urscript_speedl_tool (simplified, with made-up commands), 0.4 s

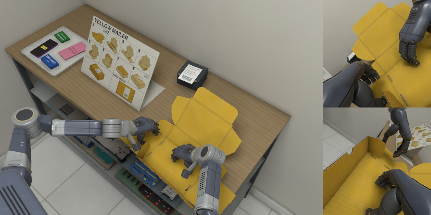R 85 1124 606, 0 100 1, -69 -1 73, 64, tips 16 7 124, 21 86 125, 3 87 125, -13 87 122, -27 89 109. L -51 1080 713, 15 98 12, -77 19 -61, 46, tips 16 -17 124, 21 -78 125, 4 -78 125, -12 -78 122, -28 -80 109. Base. Camera 2011, 0 78 63, 100 0 0

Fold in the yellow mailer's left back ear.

right: speedl(in_tool([-0.001, 0.000, 0.001, 0.00, 0.00, 0.00]), a=5)
right: rq_move(92)
right: set_thumb([0.000, 0.000, 0.000])
right: set_index([0.000, 0.000, 0.000])
right: set_middle([0.003, -0.001, 0.000])
right: set_ring([0.000, 0.000, 0.000])
right: set_little([0.000, 0.000, 0.000])
left: speedl(in_tool([-0.154, -0.125, 0.046, -0.39, -0.03, -0.30]), a=5)
left: rq_move(132)
left: set_thumb([-0.004, 0.001, 0.000])
left: set_index([0.000, 0.000, 0.000])
left: set_middle([0.000, 0.000, 0.000])
left: set_ring([0.000, 0.000, 0.000])
left: set_little([0.000, 0.000, 0.000])
set_base([0.000, 0.000, 0.000])
